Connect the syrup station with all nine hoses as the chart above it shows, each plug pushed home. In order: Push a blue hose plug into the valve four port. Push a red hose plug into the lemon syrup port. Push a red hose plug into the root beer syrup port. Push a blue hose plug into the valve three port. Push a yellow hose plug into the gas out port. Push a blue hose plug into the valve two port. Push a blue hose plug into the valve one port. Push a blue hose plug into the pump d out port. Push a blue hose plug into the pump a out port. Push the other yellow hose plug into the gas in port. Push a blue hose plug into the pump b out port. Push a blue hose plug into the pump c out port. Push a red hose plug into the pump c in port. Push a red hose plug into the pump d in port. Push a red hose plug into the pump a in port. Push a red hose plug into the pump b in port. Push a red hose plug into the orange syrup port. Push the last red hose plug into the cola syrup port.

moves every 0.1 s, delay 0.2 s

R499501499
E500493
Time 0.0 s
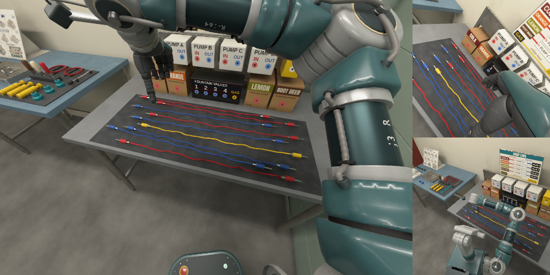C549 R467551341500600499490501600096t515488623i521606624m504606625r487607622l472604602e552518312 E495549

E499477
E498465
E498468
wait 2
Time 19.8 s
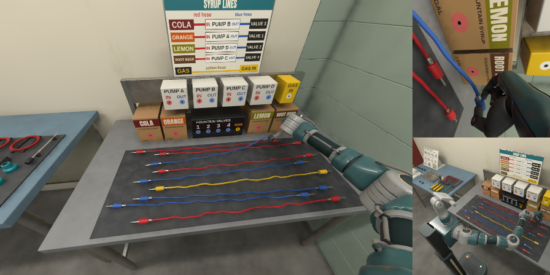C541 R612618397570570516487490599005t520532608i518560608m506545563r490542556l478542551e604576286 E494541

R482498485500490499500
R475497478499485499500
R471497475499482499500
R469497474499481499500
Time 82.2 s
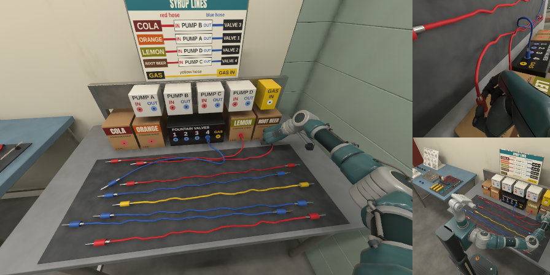C541 R582630394511575565408533478004t517532606i518559608m507545562r490543555l478542550e601577290 E494541

hold
R499500499
R499501500500500499500
R498501501
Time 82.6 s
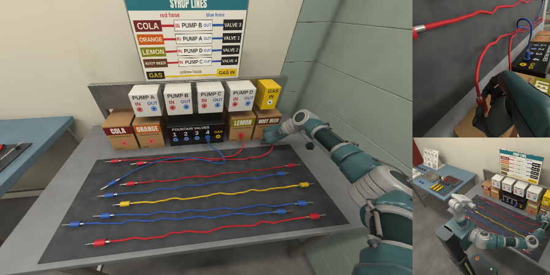C541 R582630394511575565408533478004t517532606i518559608m507545562r490543555l478542550e601576290 E494541

R498501502500501499500
R498502503
R498502503
R497501502
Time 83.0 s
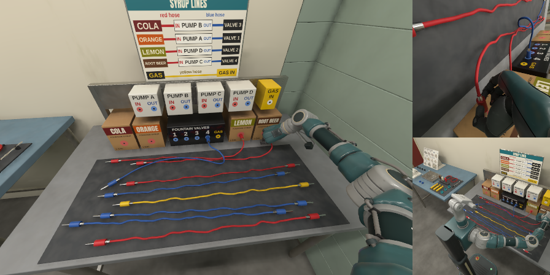C541 R582630395513575565409535479004t517533606i518559608m507545562r490543555l478542550e600577291 E494541

R498500502
R499500504
R499500499
hold
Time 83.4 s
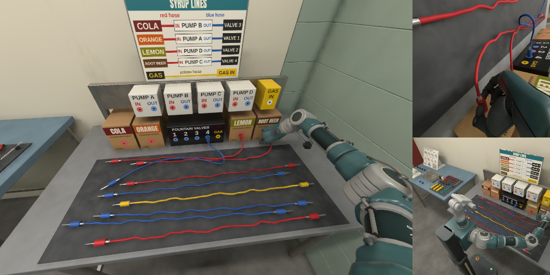C541 R581631396513575565409535479004t517533606i518559608m507545562r490543555l478542550e598577293 E494541

hold
hold
hold
hold
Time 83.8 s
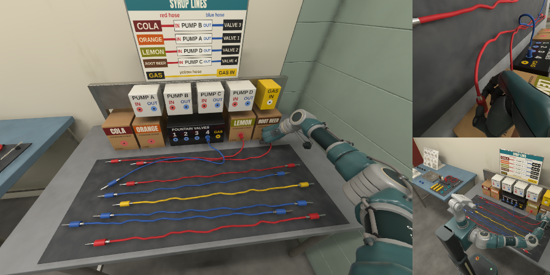C541 R581631396513575565409535479004t517532606i518559608m507545562r490543555l478542550e599577292 E494541

hold
hold
R499499501501499501500
R499499503
R499499504
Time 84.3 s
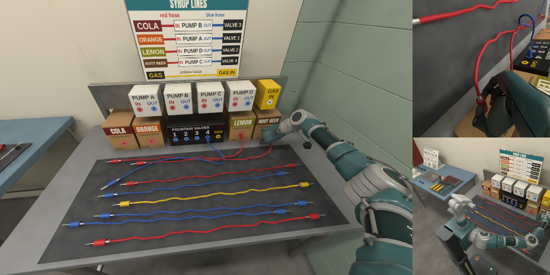C541 R581630396512574566408534479005t517532606i518559608m507545562r490543555l478542550e599577292 E494541

R498499505
R498500504
R498500504
R498499504
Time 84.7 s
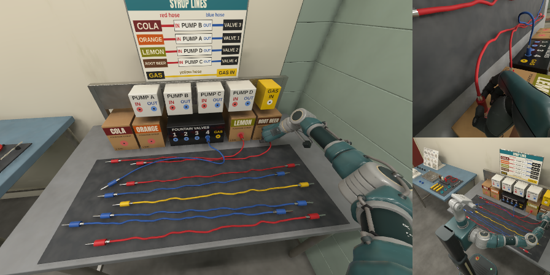C541 R581630398512574566408534478005t518532606i518559608m507545562r490543555l478542550e597577294 E494541

R499500498
hold
hold
hold
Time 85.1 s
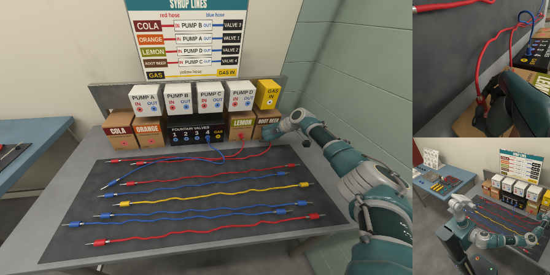C541 R581630398512574566408534479005t518532607i518559608m507545562r490543555l478542550e597577294 E494541

hold
hold
R498499500
R498498501
R497499507504498500500
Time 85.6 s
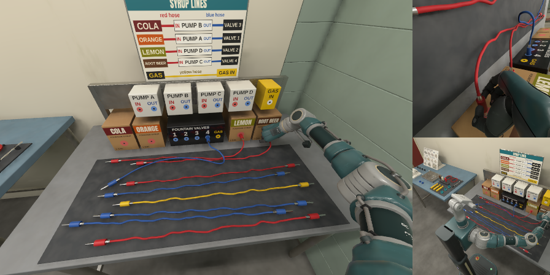C541 R581630398512574566408534479005t518532607i518559608m507545562r490543555l478542550e597577294 E494541

R496500513507497501500
R495499518509497502500
R495499519508497502500
R497500517t501524486i505478486
